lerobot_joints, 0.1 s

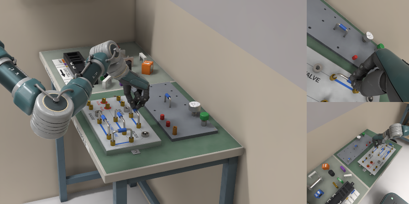R joints 46 55 -52 116 40 -77 52, 541 -192 73, 0 0 -100, 100 -2 0, 0, tips 14 40 124, 23 47 125, 6 51 124, -10 40 65, -21 39 59. Torso joints 688. Base. Camera 8 -1581 840, 35 82 -45, 92 -38 2
{"j1.pos": 46.4, "j2.pos": 55.0, "j3.pos": -51.8, "j4.pos": 115.6, "j5.pos": 39.9, "j6.pos": -76.9, "j7.pos": 52.3, "grip.pos": 0, "thumb_x.pos": 14.1, "thumb_y.pos": 39.9, "thumb_z.pos": 124.3, "index_x.pos": 22.9, "index_y.pos": 47.3, "index_z.pos": 124.6, "middle_x.pos": 6.1, "middle_y.pos": 51.1, "middle_z.pos": 124.4, "ring_x.pos": -9.8, "ring_y.pos": 39.8, "ring_z.pos": 65.2, "little_x.pos": -21.4, "little_y.pos": 38.8, "little_z.pos": 59.0, "t1.pos": 687.5, "forward.pos": 0.0, "left.pos": 0.0, "turn_left.pos": 0.0}

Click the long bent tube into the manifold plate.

{"j1.pos": 45.4, "j2.pos": 55.0, "j3.pos": -52.2, "j4.pos": 115.2, "j5.pos": 39.3, "j6.pos": -76.1, "j7.pos": 52.4, "grip.pos": 0, "thumb_x.pos": 16.1, "thumb_y.pos": 45.9, "thumb_z.pos": 122.3, "index_x.pos": 22.9, "index_y.pos": 44.3, "index_z.pos": 123.6, "middle_x.pos": 6.1, "middle_y.pos": 47.1, "middle_z.pos": 123.4, "ring_x.pos": -9.9, "ring_y.pos": 39.9, "ring_z.pos": 63.0, "little_x.pos": -21.4, "little_y.pos": 39.8, "little_z.pos": 57.0, "t1.pos": 687.2, "forward.pos": 0.1, "left.pos": 0.0, "turn_left.pos": 0.0}
